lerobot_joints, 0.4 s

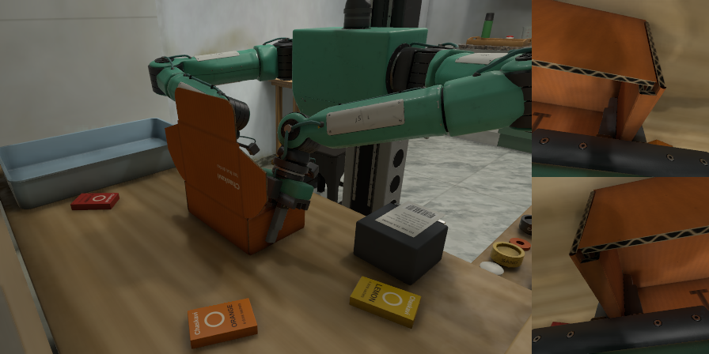R joints 87 24 -96 110 59 -84 90, 573 -30 24, 42 -1 -91, 1 100 -1, 10. L joints 99 47 -112 120 62 -67 80, 572 195 25, 42 -1 -91, 2 100 0, 10. Torso joints 501. Base. Camera 976 649 423, -60 -68 -41, -74 67 -2
{"right_j1.pos": 86.5, "right_j2.pos": 23.8, "right_j3.pos": -96.4, "right_j4.pos": 110.2, "right_j5.pos": 59.2, "right_j6.pos": -83.8, "right_j7.pos": 90.3, "right_grip.pos": 9, "left_j1.pos": 99.5, "left_j2.pos": 46.7, "left_j3.pos": -112.3, "left_j4.pos": 119.9, "left_j5.pos": 62.3, "left_j6.pos": -67.1, "left_j7.pos": 80.1, "left_grip.pos": 9, "t1.pos": 501.3, "forward.pos": 0.0, "left.pos": 0.0, "turn_left.pos": 0.0}

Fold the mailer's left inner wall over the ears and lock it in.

{"right_j1.pos": 86.1, "right_j2.pos": 21.2, "right_j3.pos": -99.1, "right_j4.pos": 107.7, "right_j5.pos": 58.2, "right_j6.pos": -86.3, "right_j7.pos": 89.2, "right_grip.pos": 23, "left_j1.pos": 99.0, "left_j2.pos": 43.4, "left_j3.pos": -115.5, "left_j4.pos": 118.2, "left_j5.pos": 60.0, "left_j6.pos": -69.3, "left_j7.pos": 81.4, "left_grip.pos": 23, "t1.pos": 497.3, "forward.pos": -0.2, "left.pos": -0.1, "turn_left.pos": 0.0}
